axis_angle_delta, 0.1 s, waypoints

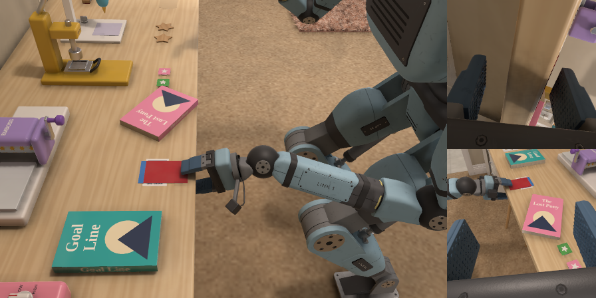R 505 -219 1056, 31 93 -20, 94 -28 19, 94. L 588 230 742, 95 -1 -31, 31 0 95, 64. Camera 563 852 1434, -5 -72 -69, -100 4 4

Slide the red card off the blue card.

right position: 0.0 0.0 0.0
left position: 0.5 0.0 -0.2; rotation: 0.65 0.70 0.29 0.1
